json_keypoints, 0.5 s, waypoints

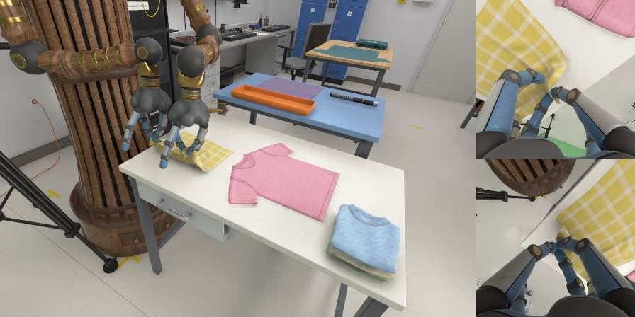R 413 44 780, 5 -11 -99, 93 38 0, 0, tips 0 -8 181, 17 0 180, 0 9 180, -116 0 177. L 567 106 781, 4 -11 -99, 92 38 0, 0, tips 0 -1 176, 43 0 179, 1 -19 175, -116 0 177. Base. Camera 1191 -205 1231, -63 53 -57, 61 79 6
{"right": {"points": [406.6, 57.2, 899.6, 403.5, 40.0, 780.4, 422.0, 47.6, 780.5], "thumb": [0.0, -8.4, 181.0], "index": [17.2, -0.3, 180.1], "middle": [0.1, 9.1, 180.0], "ring": [-116.1, 0.0, 177.1]}, "left": {"points": [561.9, 119.2, 899.8, 576.3, 109.6, 780.6, 557.8, 102.0, 780.7], "thumb": [0.0, -1.3, 176.3], "index": [42.8, 0.0, 179.0], "middle": [0.6, -18.6, 174.9], "ring": [-116.0, 0.0, 177.1]}, "base": [0.0, 0.0, 0.000]}

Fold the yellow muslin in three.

{"right": {"points": [392.2, 96.2, 891.8, 398.4, 53.3, 779.5, 416.9, 60.9, 779.4], "thumb": [0.0, 21.3, 159.1], "index": [14.3, 0.0, 179.2], "middle": [0.2, -31.4, 148.2], "ring": [-115.8, 0.0, 177.3]}, "left": {"points": [547.2, 153.3, 892.3, 572.5, 118.8, 779.7, 554.0, 111.2, 779.7], "thumb": [0.0, -21.1, 160.2], "index": [43.7, 0.0, 179.8], "middle": [0.5, 9.9, 155.8], "ring": [-115.2, 0.0, 177.5]}, "base": [0.2, 0.0, 0.000]}
